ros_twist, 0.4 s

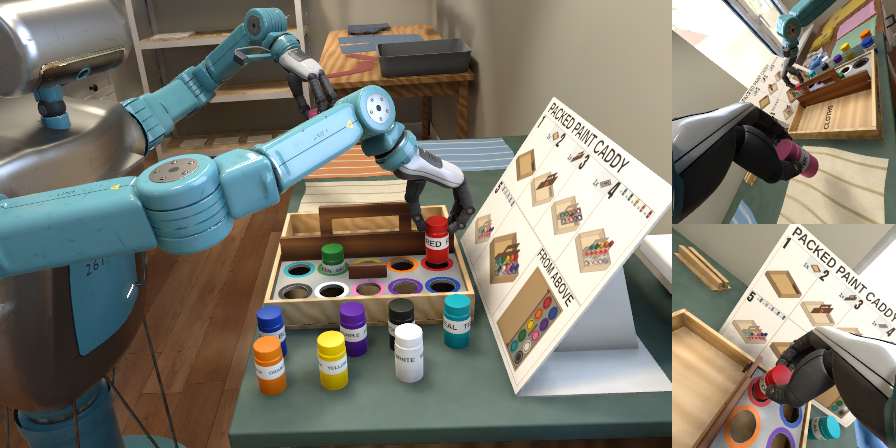R 704 80 116, 0 13 -99, 99 14 1, 29, tips 16 23 124, 21 66 125, 4 67 125. L 457 382 211, 20 -8 -98, -79 58 -20, 30, tips 15 -23 124, 21 -67 126, 4 -68 125. Base. Camera 719 -767 518, -19 89 -42, 98 17 -7

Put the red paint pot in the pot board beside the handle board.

right_twist: {linear: {x: 0.001, y: 0.001, z: -0.009}, angular: {x: -0.08, y: 0.00, z: 0.00}}
right_gripper: {position: 0.014}
right_thumb: {thumb_x: 0.000, thumb_y: 0.000, thumb_z: 0.000}
right_index: {index_x: 0.000, index_y: 0.000, index_z: 0.000}
right_middle: {middle_x: 0.000, middle_y: 0.000, middle_z: 0.000}
left_twist: {linear: {x: 0.000, y: 0.000, z: 0.000}, angular: {x: 0.00, y: 0.00, z: 0.00}}
left_gripper: {position: 0.015}
left_thumb: {thumb_x: 0.000, thumb_y: 0.000, thumb_z: 0.000}
left_index: {index_x: 0.000, index_y: 0.000, index_z: 0.000}
left_middle: {middle_x: 0.000, middle_y: 0.000, middle_z: 0.000}
cmd_vel: {linear: {x: 0.000, y: 0.000}, angular: {z: 0.000}}
